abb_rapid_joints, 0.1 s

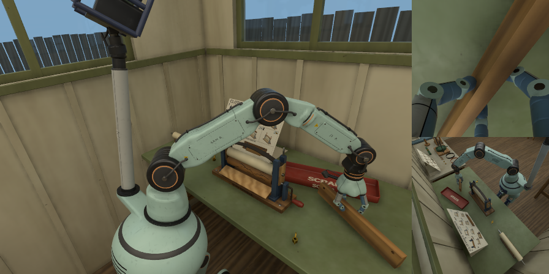R joints 42 48 71 11 51 -20, 453 -414 66, 6 0 -100, 88 -47 5, 43, tips 0 -14 146, 32 18 151, -31 20 151. Torso joints 208. Base. Camera -347 -580 740, 57 68 -45, 74 -67 -8
MoveAbsJ [41.5,47.8,71.2,11.3,51.2,-19.7], vmax, fine, tool0;
g_MoveTo 42.8;
Set_thumb [0.0,-14.2,146.2];
Set_index [32.1,17.9,151.1];
Set_middle [-31.3,20.2,151.1];
Set_torso [208.0];
Set_base [0.0,0.0,0.0];

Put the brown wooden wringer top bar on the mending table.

MoveAbsJ [40.4,50.7,65.6,5.9,60.4,-14.7], vmax, fine, tool0;
g_MoveTo 28.3;
Set_thumb [0.0,-6.0,142.8];
Set_index [28.4,11.4,149.8];
Set_middle [-29.8,13.8,150.3];
Set_base [-0.1,0.0,0.0];
